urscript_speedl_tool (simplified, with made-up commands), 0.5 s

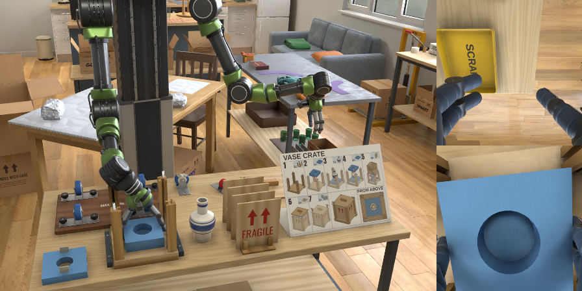R -242 889 1299, 7 98 -19, -96 2 -26, 126, tips 0 -76 145, 12 73 147, -12 73 147. L 444 732 1899, 7 100 0, -17 1 99, 63, tips 0 40 146, 12 -39 146, -12 -39 146. Base. Camera 952, 1 40 92, 100 -2 0

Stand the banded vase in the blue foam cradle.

right: speedl(in_tool([0.020, 0.003, -0.093, 0.00, 0.00, 0.02]), a=5)
right: rq_move(0)
right: set_thumb([0.000, -0.010, -0.008])
right: set_index([0.000, 0.013, -0.007])
right: set_middle([0.000, 0.012, -0.007])
left: speedl(in_tool([0.187, -0.181, -0.012, 0.02, 0.11, 0.84]), a=5)
left: rq_move(127)
left: set_thumb([0.000, 0.000, 0.000])
left: set_index([0.000, 0.000, 0.000])
left: set_middle([0.000, 0.000, 0.000])
set_base([0.000, 0.000, 0.000])
